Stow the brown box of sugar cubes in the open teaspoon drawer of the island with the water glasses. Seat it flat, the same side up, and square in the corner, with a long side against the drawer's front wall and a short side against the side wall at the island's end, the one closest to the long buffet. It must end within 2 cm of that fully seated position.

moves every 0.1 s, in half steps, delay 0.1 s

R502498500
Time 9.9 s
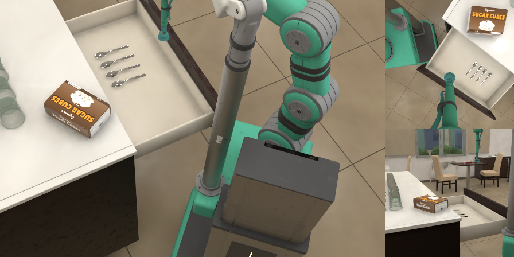C558 R498774491500600500404500527040e576698435

R496500496
R484504491
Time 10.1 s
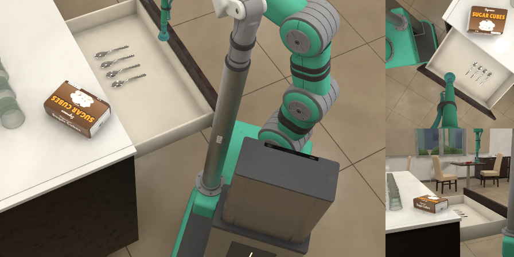C558 R498774491500600500404500527040e576698435

R465512483
R449518476
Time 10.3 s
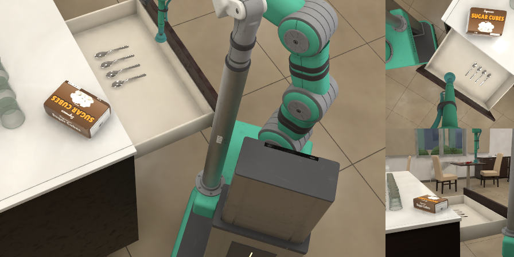C558 R495775490500600500404500527040e575698436

R433524469
R422528461
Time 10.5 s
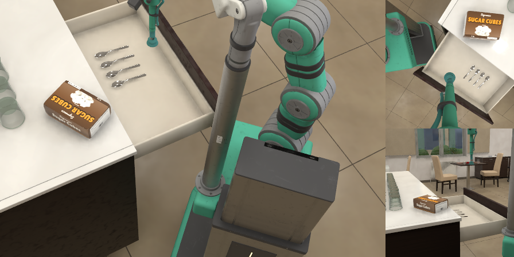C558 R488777487501600500404500527040e572699437

R416532459
R416532459
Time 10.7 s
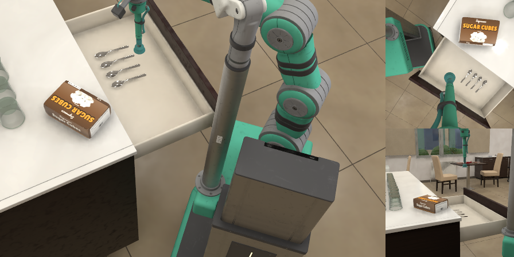C558 R479781482501600500404501527040e566700439

R418532459
R418534461
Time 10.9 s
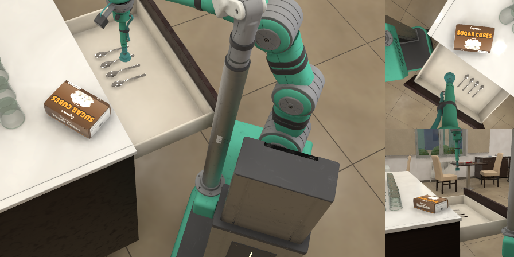C558 R469785478501600500404501527040e559702440

R418536461
R420538461
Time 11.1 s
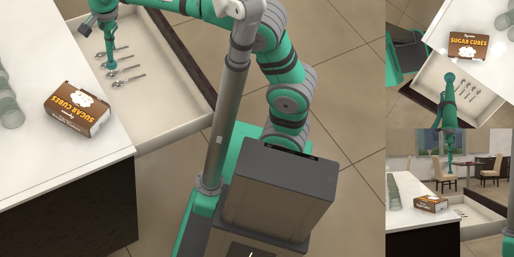C558 R460789474501600500404501527040e551704441

R422542463
R424546463
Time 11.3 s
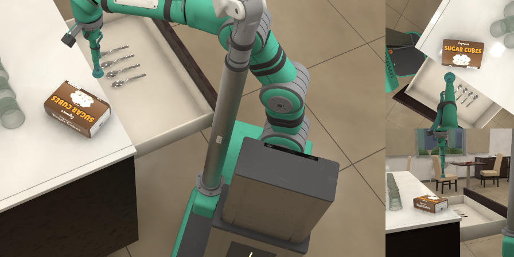C558 R453792470501600500404501527040e543708442

R433550467
R445550474
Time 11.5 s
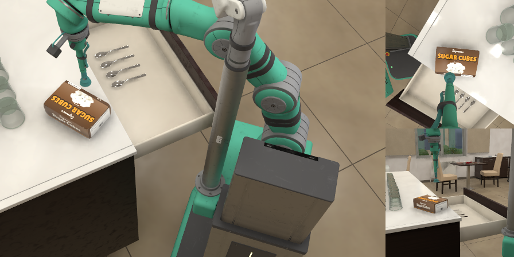C558 R442799465501600500404501527040e536712442

R463544483
R484534493
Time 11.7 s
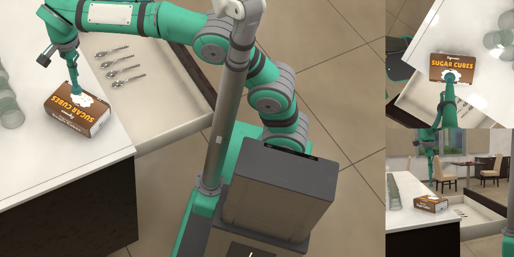C558 R436805463501600500404501527040e530716442

R496520496
hold
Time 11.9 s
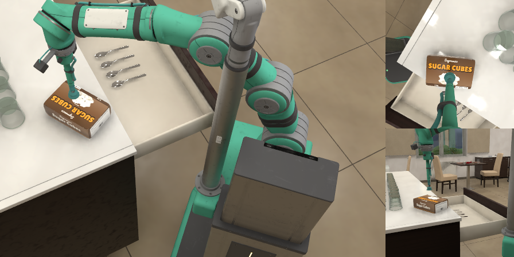C558 R435808462501600500404501527040e527718442

hold
hold
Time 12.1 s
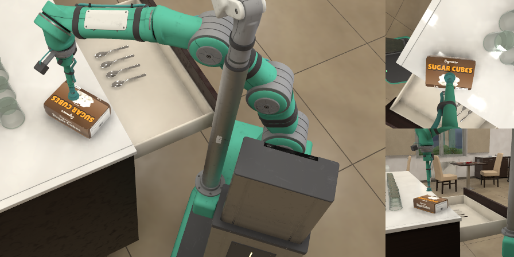C558 R434809462500600500404500527040e527718442

hold
hold
hold
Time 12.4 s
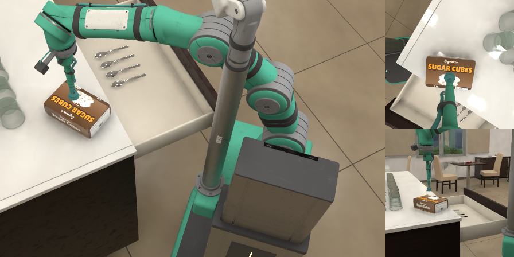C558 R434809462500600500404500527040e528718442

R504496502
hold
hold
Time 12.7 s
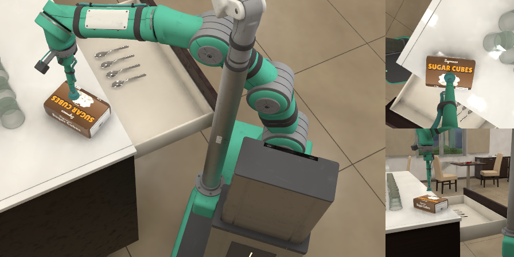C558 R435809462500600500404500527040e528717442

hold
R502506502
R504518502500500500460
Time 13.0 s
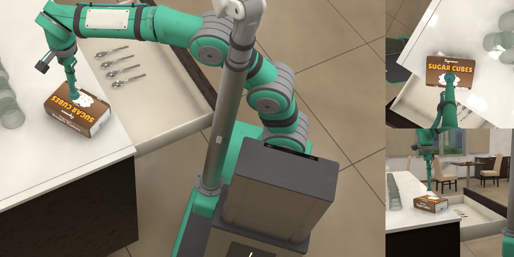C558 R435809462500600500404500527040e528717442

R504534504
R504542504
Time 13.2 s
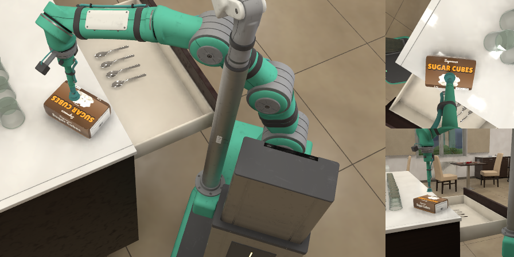C558 R435811462500600500404500527040e528718442

R504538502
R502528502
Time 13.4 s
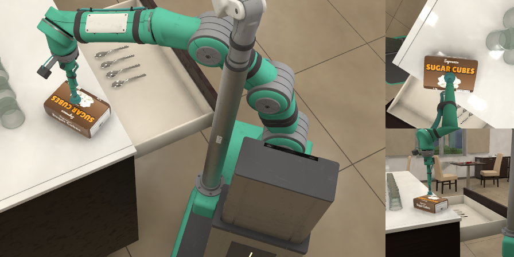C558 R435816463501600500404501527040e527719442

R502520502
R502516500
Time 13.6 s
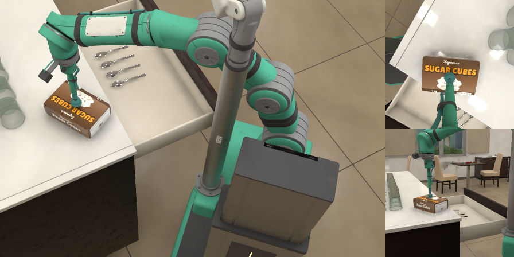C558 R435819463500600500404500527000e526719442

hold
hold
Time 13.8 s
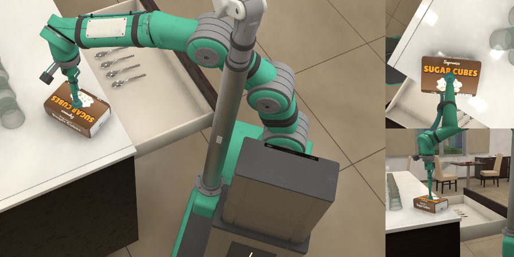C558 R435821463500600500404500527000e526720442

R502492500
R504476502
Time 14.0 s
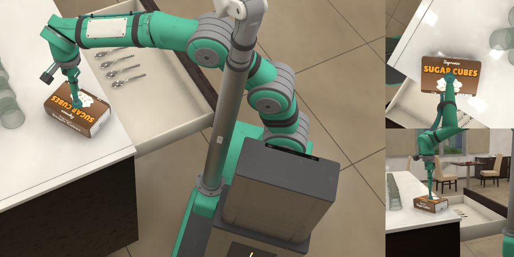C558 R435821463500600500404500527000e526720442

R514452507
R529432515
